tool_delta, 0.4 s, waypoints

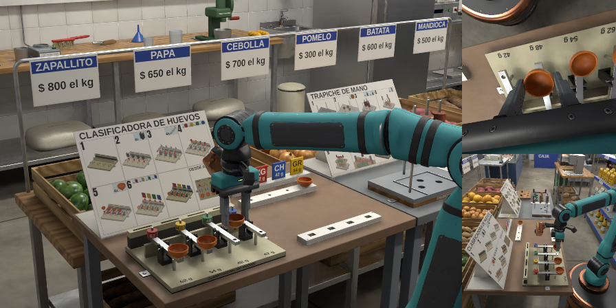R 11 646 1420, 0 100 0, -83 0 -56, 47. Camera 767, 0 32 95, 100 0 0

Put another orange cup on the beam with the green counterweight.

R501501525500500500497
